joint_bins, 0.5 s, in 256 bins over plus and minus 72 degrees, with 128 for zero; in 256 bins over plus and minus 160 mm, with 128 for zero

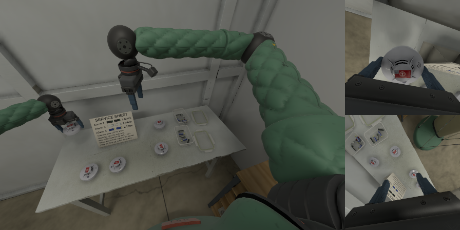R joints 102 32 -85 123 104 -94 22, 569 1 473, 0 0 -100, -94 35 0, 72. L joints 77 60 -88 94 82 -80 -143, 808 452 182, 2 -1 -100, 6 -100 1, 99. Torso joints 753. Base. Head -17 42. Camera 145 -20 758, 70 -22 -68, -29 -96 1

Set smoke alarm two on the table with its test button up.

128 128 128 128 128 128 128 167 119 123 125 117 125 138 122 207 128 128 128 128 128 128
